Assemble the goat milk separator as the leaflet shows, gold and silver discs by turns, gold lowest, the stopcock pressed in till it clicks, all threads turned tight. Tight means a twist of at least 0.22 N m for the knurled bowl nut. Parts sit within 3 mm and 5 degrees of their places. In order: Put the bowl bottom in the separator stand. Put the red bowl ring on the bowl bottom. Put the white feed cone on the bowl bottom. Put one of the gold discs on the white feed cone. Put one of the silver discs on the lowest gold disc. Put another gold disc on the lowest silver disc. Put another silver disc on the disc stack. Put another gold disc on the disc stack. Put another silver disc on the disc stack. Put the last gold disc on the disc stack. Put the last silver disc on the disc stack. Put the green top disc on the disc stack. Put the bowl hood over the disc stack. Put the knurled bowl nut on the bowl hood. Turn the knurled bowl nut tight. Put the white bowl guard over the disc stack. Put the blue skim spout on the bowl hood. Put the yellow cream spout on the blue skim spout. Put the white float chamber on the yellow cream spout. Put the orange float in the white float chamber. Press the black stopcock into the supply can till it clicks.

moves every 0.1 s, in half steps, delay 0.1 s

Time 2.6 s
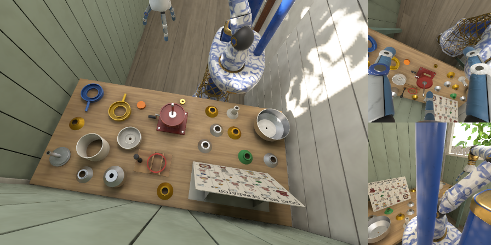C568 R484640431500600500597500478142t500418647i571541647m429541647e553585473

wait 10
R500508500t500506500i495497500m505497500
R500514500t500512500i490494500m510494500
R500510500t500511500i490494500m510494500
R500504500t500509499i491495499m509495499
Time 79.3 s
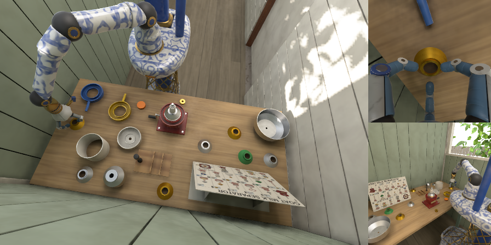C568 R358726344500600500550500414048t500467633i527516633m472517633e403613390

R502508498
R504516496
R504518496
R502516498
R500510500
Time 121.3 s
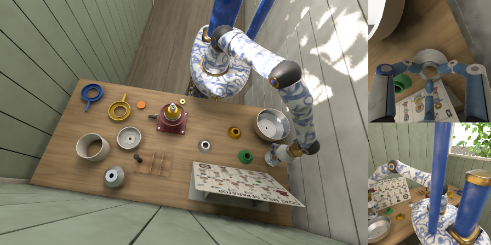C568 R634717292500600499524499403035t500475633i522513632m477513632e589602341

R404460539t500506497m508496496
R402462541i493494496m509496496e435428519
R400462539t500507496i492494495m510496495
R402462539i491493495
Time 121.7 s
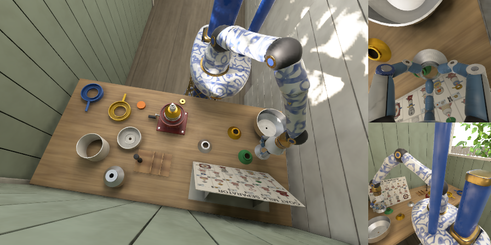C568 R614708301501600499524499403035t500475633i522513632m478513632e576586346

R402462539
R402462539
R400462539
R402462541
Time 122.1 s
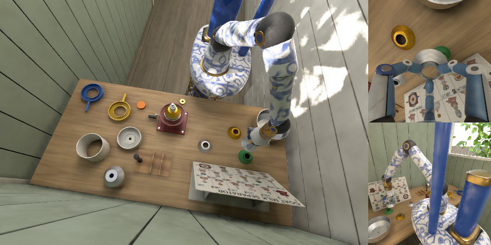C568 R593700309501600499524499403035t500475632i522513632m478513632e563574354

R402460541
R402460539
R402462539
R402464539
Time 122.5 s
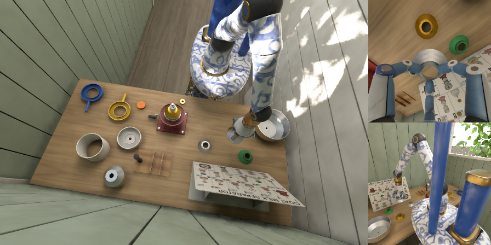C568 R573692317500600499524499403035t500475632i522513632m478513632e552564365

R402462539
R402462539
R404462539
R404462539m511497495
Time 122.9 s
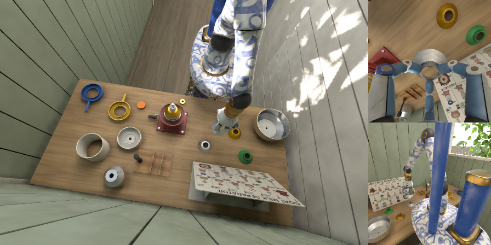C568 R552684326500600499523499403035t500475632i522513632m478513632e545558379

R404462539
R402462541
R402464539
R402468539
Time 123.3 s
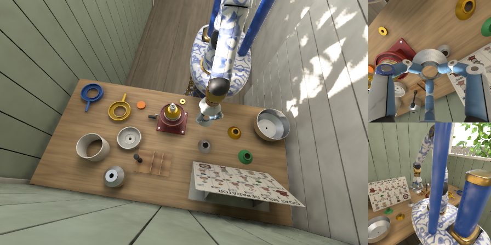C568 R532676334500600499524499403035t500475632i522514633m478513632e544554390

R400474539
R398482539
R400492539
R406500539
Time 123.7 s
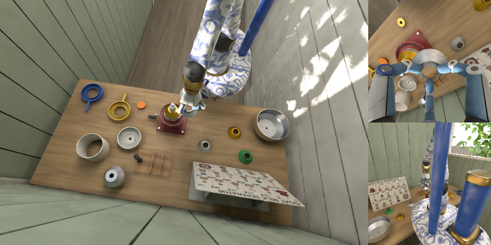C568 R511672343500600499524499403035t500475632i522514633m478513632e541554395

R425502530
R449502521
R474502509
Rt500505497i494495496m508499496
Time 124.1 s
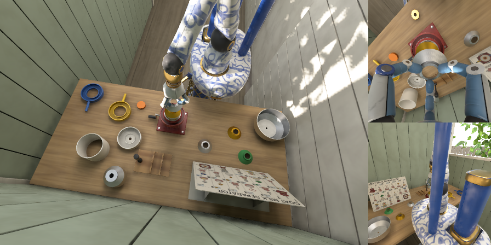C568 R498672348500600500523500403035t500475632i522514633m478513632e537555394

hold
hold
hold
R500514502
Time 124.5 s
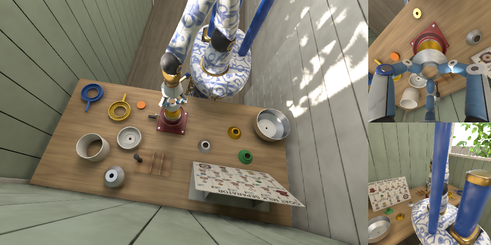C568 R497672348500600500523500403035t500475632i522514633m479515632e537555394

R502532504
R502546502
R500554500i493494496
R500558500t500506497i492494495m509496496
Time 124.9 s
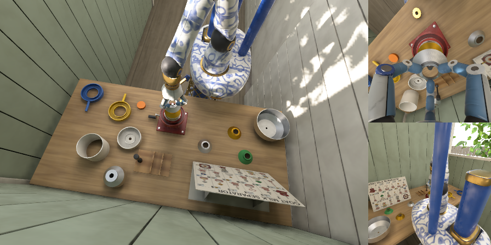C568 R497679349500600500524500403035t500475632i523514633m479515632e532557390

R500556502i491493494m509496495
R500546500t500507496m510495495
R500534500t500506497i491494495m509496496
R500518500t500507496i490493494m510495495
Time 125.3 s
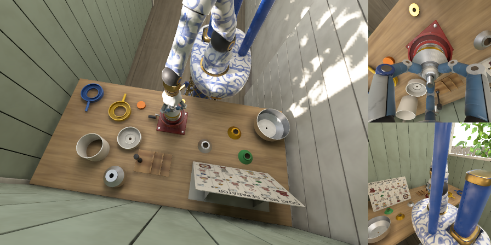C568 R497690349500600500523500403035t500475632i523513633m479515632e526561384

Rt500505497i493495496m507497496
Rm508496496
Rt500506497i492494496
Rt500507496i490494495m509495495
hold
Rt500505497i493495496m507496496
Rt500502499i497498499m503499499
Rt500499500i501500500m499500500
Rt500498500i501501500m499501500
Rt500497500i502501500m498501500
Rt500497500i503502500m497502500
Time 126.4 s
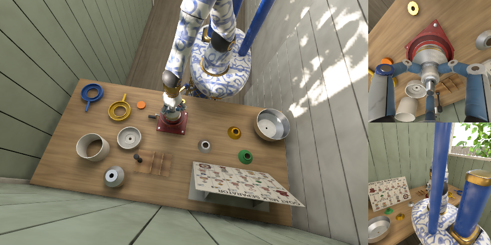C568 R497692349500600500523500403037t500474632i523514632m478515632e525561384

Rt500495501i505503502m495503501
Ri504502501m495501501
hold
hold
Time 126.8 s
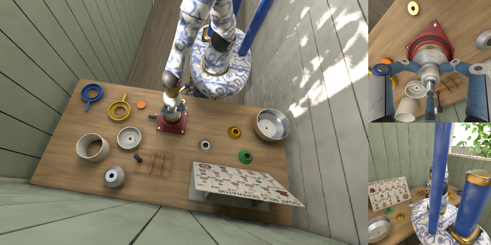C568 R497692349500600500523500403047t500469633i527516633m474517633e525561384

R500496500t500499500
R500472500
R502444500
R506416498
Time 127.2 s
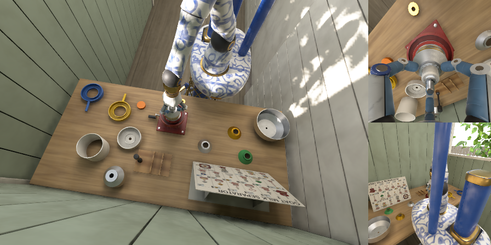C568 R497688349499600500523500403049t500468633i528516633m473517633e529559387

R516402491
R541412478
R568436465
R588470454502500498500
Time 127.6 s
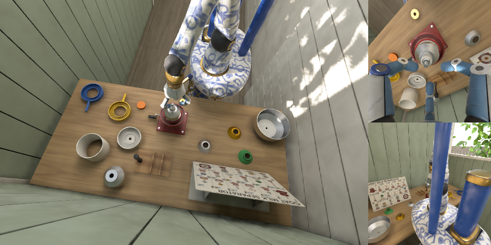C568 R503670346499600499523500403049t500467633i528516633m472517633e542554396

R598498449
R598524449
R594542451
R590556458
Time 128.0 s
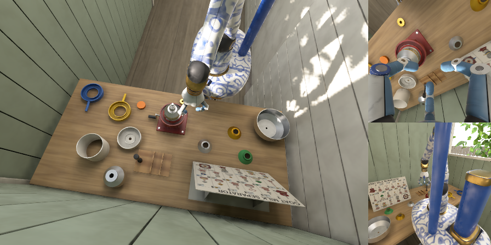C568 R523670335499600500523501403049t500468633i528516633m472517633e544554391

R588564466e485520443
R591564477
R597558485
R602552495
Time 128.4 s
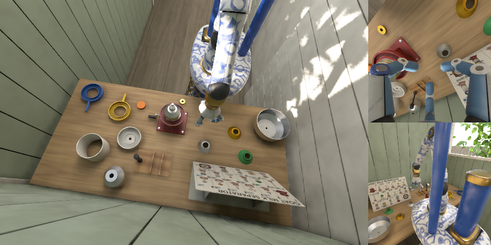C568 R542683329500600501523501403049t500467633i528516633m472517633e543558379

R604548501
R604546505
R606544507
R603548509
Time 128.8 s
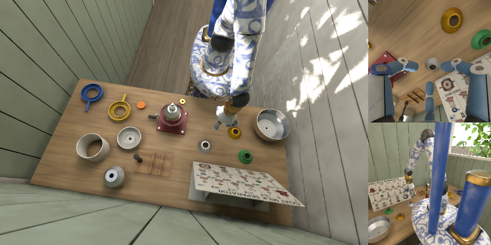C568 R564693329500600500523501403049t500467633i528516633m472517633e552563369

R599556509
R588568508
R576580508
R556590505498500500500
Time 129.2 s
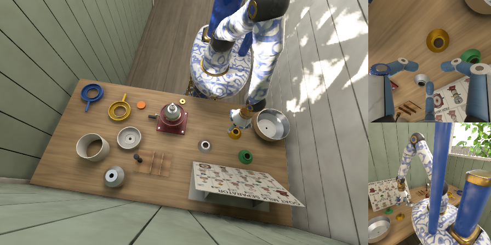C568 R584706331500600501523501403049t500467633i528516633m472517633e566572357

R538592504
R520576503
R508554502
R502526500
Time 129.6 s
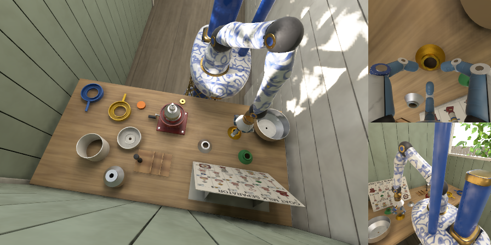C568 R591724331500600500523500403049t500467633i528516633m472517633e578584348

hold
hold
R498500500
hold
hold
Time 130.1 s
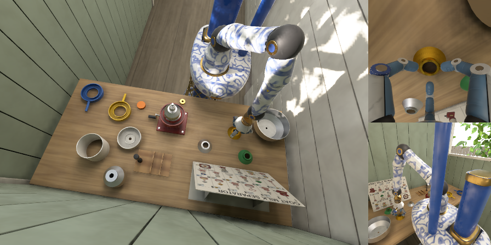C568 R591726331500600500523500403049t500467633i528516633m472517633e579584348

hold
R500508500
R502516500
R502520500
R500516500
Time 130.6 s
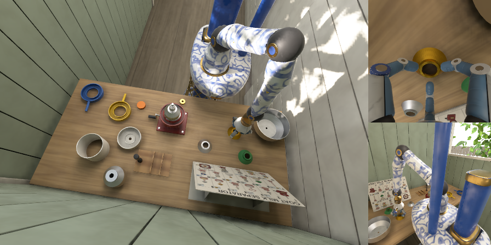C568 R591728331500600500523500403049t500467633i528516633m472517633e580587347

R500510500
hold
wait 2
Rt500505500i495497500m504497500
Rt500511500i490495500m509494500
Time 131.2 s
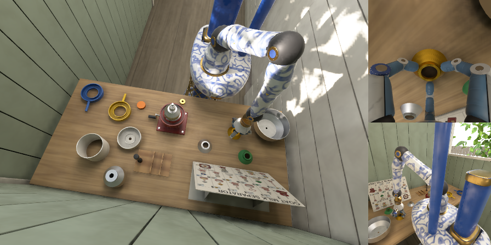C568 R591730331500600500523500403049t500468633i528516633m472517633e581588346

Rt500502499i497499498m502498498
Rt500502498i496497497m504497497
Rt500501497i496497496
Rt500505498i494496498m506497498
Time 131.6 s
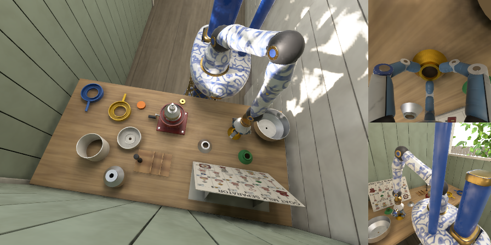C568 R591730331500600500523500403039t500472632i524514632m476513631e581588346

hold
hold
Rt500504499
R498492500
R498472500
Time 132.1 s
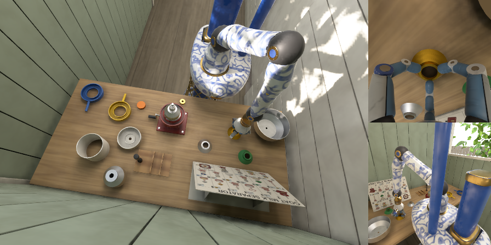C568 R591729331500600500523500403037t500473632i522513632m477513632e581587347

R498446500
R498418500t500504498i494497497m505496498
R494400498
R488392497t500505498i492496497m507495497
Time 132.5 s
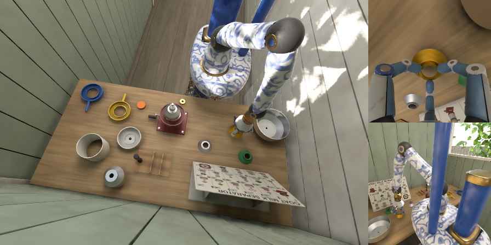C568 R591716331500600499523499403036t500473632i523513632m478513632e573575355

R480392499t500506497i492496496m507495496
R470392497502500500500i491496495m508494495
R458398496t500507497i490495495m509494495
R444406495
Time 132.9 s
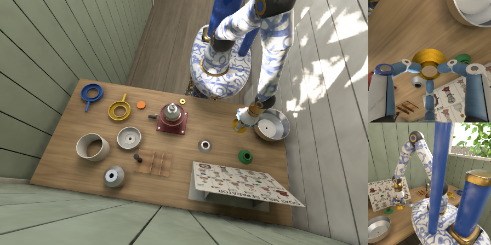C568 R586694331500600499523499403036t500473633i522513632m478513632e560561371

R428420494
R412438492t500508496i489495494m509493494
R399458491
R393474491
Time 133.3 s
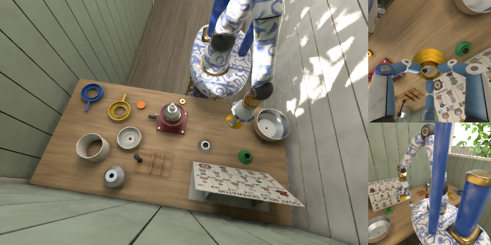C568 R570678330500600499523499403036t500473633i523512633m478513632e553556384

R390484495
R388488502
R388488510
R391490517
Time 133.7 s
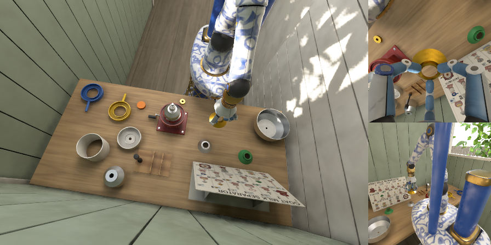C568 R547675329501600500523500403036t500473633i523512633m478513632e548555388

R391490525
R393492531
R396492539
R398492545
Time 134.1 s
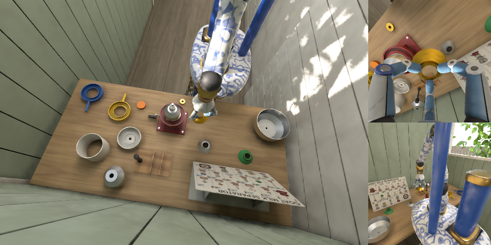C568 R524673335500600500523500403036t500473633i523512633m478513632e544554391

R400492549
R404494549
R420498542
R441502529
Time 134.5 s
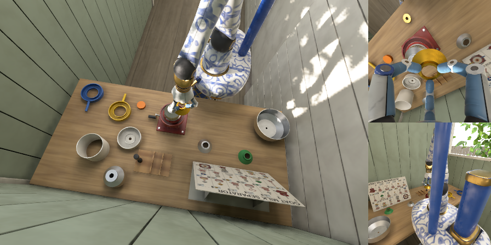C568 R504672345500600500523499403036t500473633i523512633m478513632e540554394

R465504516
R484504507t500507496i488496493m508492494
R496502502500500500500
hold
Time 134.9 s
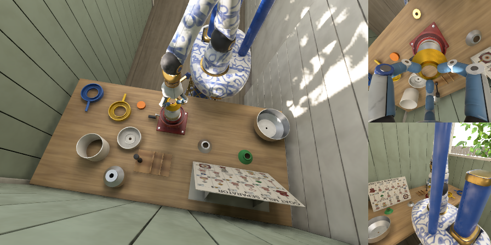C568 R497672349500600500523500403036t500473633i522513632m478513632e538555393

hold
hold
R502514500
R504528502
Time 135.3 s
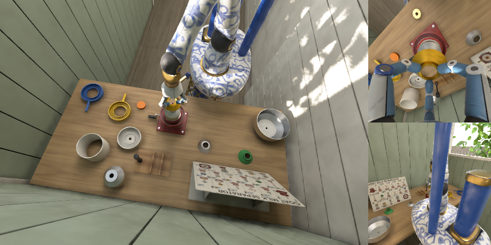C568 R497672348500600500523500403036t500473633i522513632m477512632e537555393

R504542502
R502550500i490495494m510493494
R500554500e465516474
R500552500e465518476
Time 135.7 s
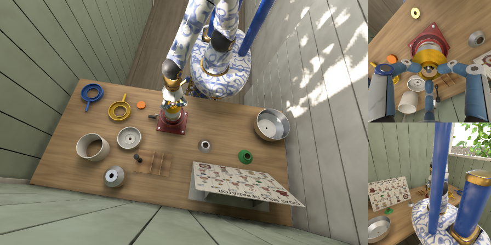C568 R498682349500600500523500403036t500473633i522513632m477512632e531558388

R500542500
R500530500
R500516500
hold
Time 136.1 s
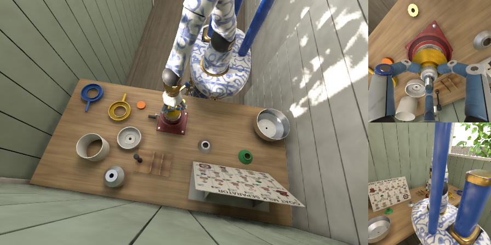C568 R498690349500600500523500403036t500473633i522513632m477512632e527560384

hold
Rt500504498i495497497m505497497
Rt500500501i499500500m501500500
Rt500499500i501501500m499500500
Rt500498500i502501500m498501500
Rt500497500i503501500m497501500
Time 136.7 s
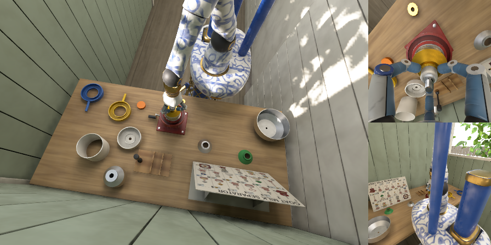C568 R498690349500600500523500403038t500472632i522513632m477513632e527560384

Rt500496500i503502500m497502500
Rt500496501i504502501m496503501
hold
R500486500i503501501
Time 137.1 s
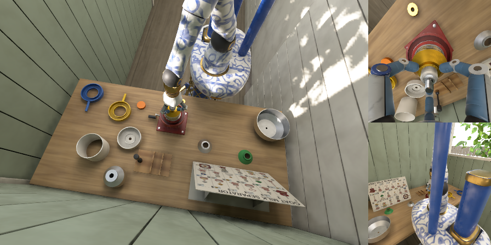C568 R498690349500600500523500403047t500468633i526515633m473515633e527560384

R500462500
R504434498
R508414494
R523412481
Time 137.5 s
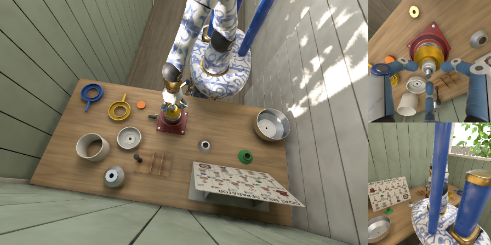C568 R499678348500600499523500403049t500467633i528516633m472516633e535556391

R546426464
R565454447
R577484438
R579516436
